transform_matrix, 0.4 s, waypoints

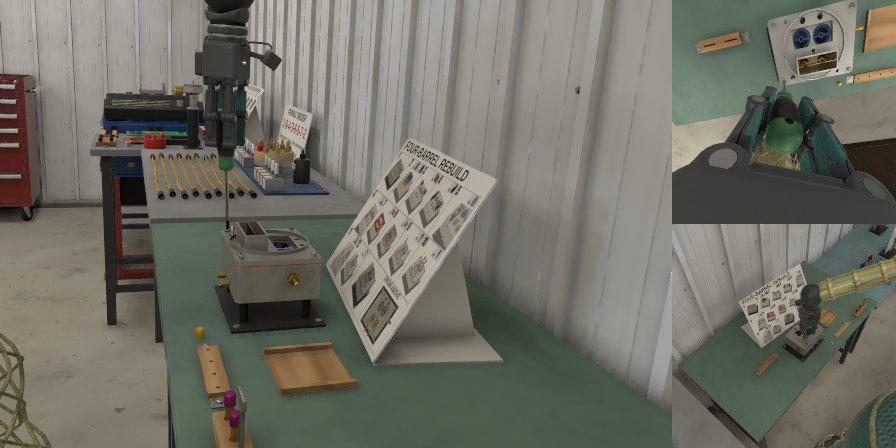R 591 132 274, -1 -1 -100, 5 -100 1, 31. Base. Camera 1010 -857 413, -21 94 -26, 97 24 6
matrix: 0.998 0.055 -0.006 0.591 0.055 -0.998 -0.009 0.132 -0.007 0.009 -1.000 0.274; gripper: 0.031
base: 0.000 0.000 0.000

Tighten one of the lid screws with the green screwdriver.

matrix: 0.934 -0.357 -0.004 0.590 -0.357 -0.934 -0.009 0.136 -0.001 0.009 -1.000 0.270; gripper: 0.000
base: 0.000 0.000 -0.001
